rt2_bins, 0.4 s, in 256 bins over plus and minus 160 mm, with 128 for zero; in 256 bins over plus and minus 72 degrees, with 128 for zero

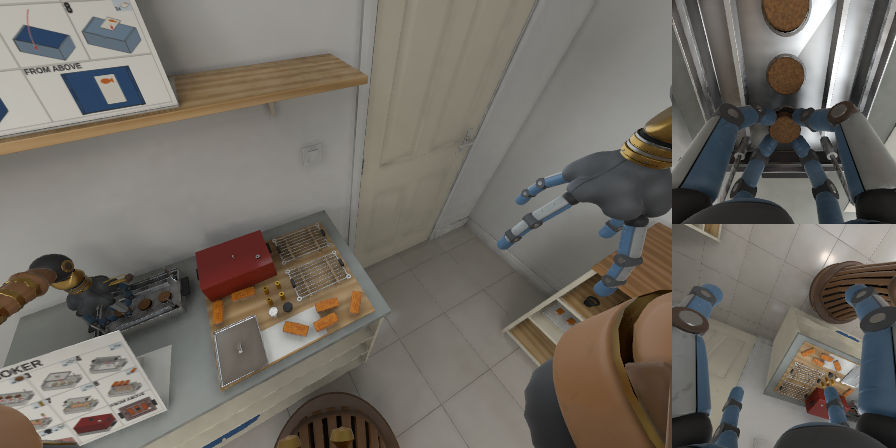R 356 -479 530, 0 0 -100, 0 100 0, 195, tips 0 -110 179, 109 0 179, 0 109 179, -109 0 179. L 561 722 35, 0 0 -100, -43 -90 0, 36, tips 0 29 178, 28 0 178, 0 -26 178, -27 0 178. Base. Camera 112 -9 906, 66 -8 -75, -12 -99 0

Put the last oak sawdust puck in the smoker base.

0 128 128 128 128 128 128 0 128 128 128 128 128 128 128 128 128 128 128 128 128 128 121 128 128 128 228 128 128 128 128 128 128 128 128 128 128 128 128 128 128 128
